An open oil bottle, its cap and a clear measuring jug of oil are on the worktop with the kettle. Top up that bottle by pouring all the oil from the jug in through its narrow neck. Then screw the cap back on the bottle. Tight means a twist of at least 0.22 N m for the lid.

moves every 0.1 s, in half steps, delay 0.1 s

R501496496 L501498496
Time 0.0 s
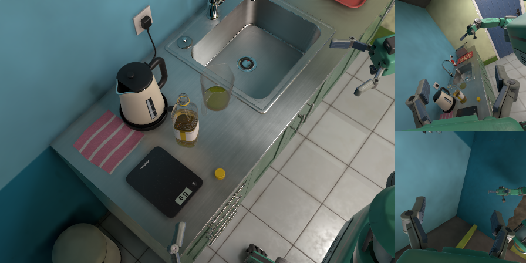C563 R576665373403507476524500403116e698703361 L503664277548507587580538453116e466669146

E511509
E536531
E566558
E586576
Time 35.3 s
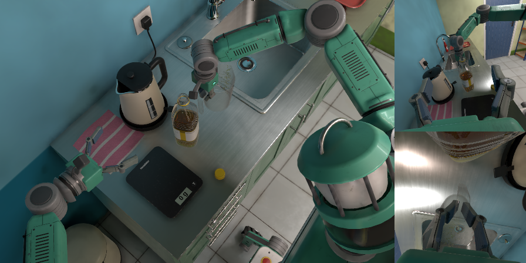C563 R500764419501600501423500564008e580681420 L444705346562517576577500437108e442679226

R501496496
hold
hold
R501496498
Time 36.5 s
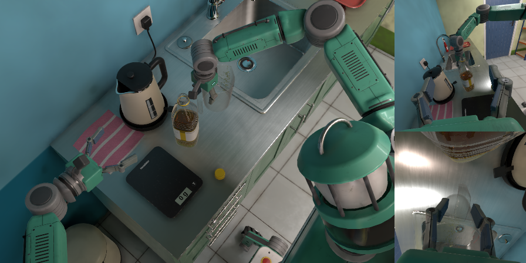C563 R499764419501600501423500564048e580681420 L444705346562517576577500437102e442679226

hold
hold
hold
R501494498 L504498498
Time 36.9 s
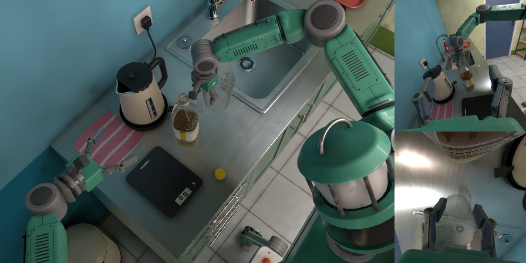C563 R499764419501600501423500564056e580681420 L444705346562517576577500437102e442679226

R501476498 L507502498
R504454495 L510506498500498500500
R510428485500498500500e510474498 L512510495497496500500
R518414470500490500500e520468499 L515514495497496500500
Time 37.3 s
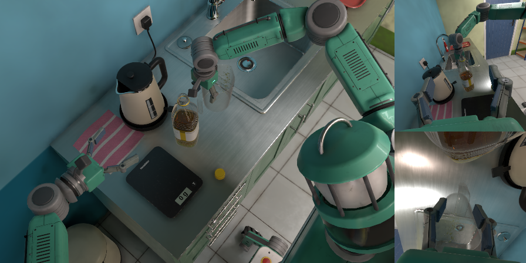C563 R499759418501600501423500564056e581678419 L445706346562517577578500437102e442679225

R529422451500466500500 L520518496497494503500
R541440435500440500500 L521524497495490503500
R548460426498426499500 L524526497495488503500
R550476424498422499500e523496507 L525530495495488503500
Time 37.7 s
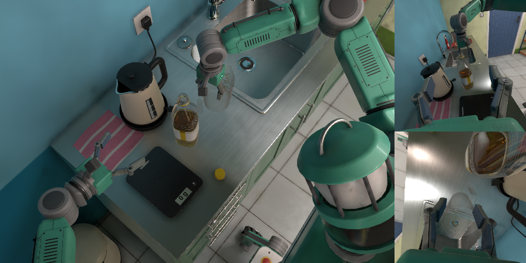C563 R505744409500600501410500543056e588671420 L449710345558520579581500441102e442679223

R549486421498418499500e519504509 L525532495495488503500
R549492421498418499500e515502505 L527534497493488502500
R548494420498420499500e509500502 L525534495493486502500
R546494419498420499500e500502500 L526532494493486505500
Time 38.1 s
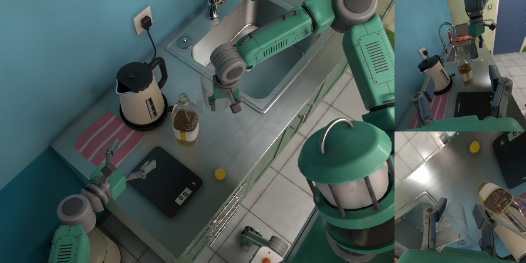C563 R515740392500600501401500485056e594669421 L454718345550525583586499449102e441680219

R538498416498418499500e487502497 L526530494493488505500
R526508414498418499500e471504494 L527532497495488503500
R507522416498420499500e448510487 L527532497495486503500
R486532422498420499500e431518482 L525532495495486503500
